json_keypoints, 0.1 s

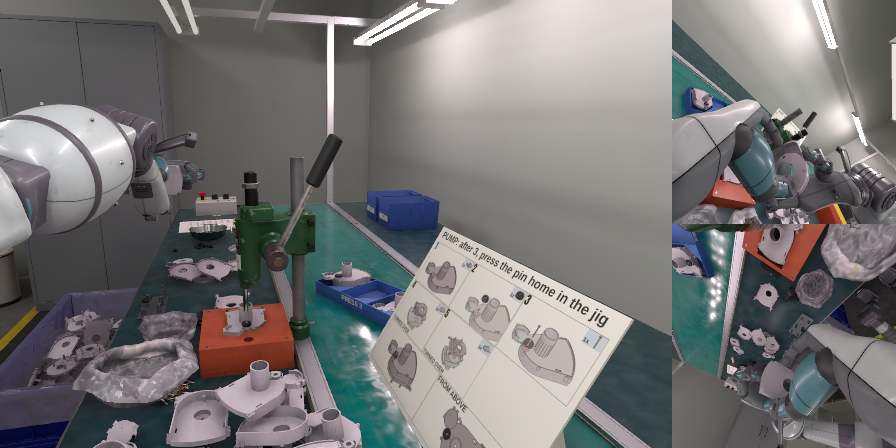R 615 88 1102, 6 100 7, -7 8 -99, 59, tips 21 17 153, 30 97 155, 6 97 154. L 634 102 1101, 4 -100 -6, -100 -4 2, 19, tips 24 -31 134, 25 -85 136, 9 -56 79. Base. Camera 724 -904 1231, 26 94 -23, 96 -27 1
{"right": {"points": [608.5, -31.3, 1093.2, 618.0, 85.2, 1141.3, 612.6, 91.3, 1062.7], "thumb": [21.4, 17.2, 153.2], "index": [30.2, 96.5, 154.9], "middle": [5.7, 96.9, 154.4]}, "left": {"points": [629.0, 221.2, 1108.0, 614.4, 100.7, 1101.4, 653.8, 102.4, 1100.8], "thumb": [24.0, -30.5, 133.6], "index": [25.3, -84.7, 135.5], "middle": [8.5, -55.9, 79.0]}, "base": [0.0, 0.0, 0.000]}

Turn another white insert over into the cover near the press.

{"right": {"points": [608.5, -31.3, 1092.9, 617.5, 85.7, 1133.5, 613.1, 90.6, 1069.8], "thumb": [22.4, 29.0, 152.2], "index": [30.0, 88.2, 154.2], "middle": [5.6, 91.9, 153.7]}, "left": {"points": [629.0, 221.2, 1108.1, 614.0, 100.6, 1101.5, 654.1, 102.4, 1100.8], "thumb": [23.9, -29.5, 133.7], "index": [25.3, -85.7, 135.5], "middle": [8.6, -56.0, 79.0]}, "base": [-0.1, -0.1, 0.000]}
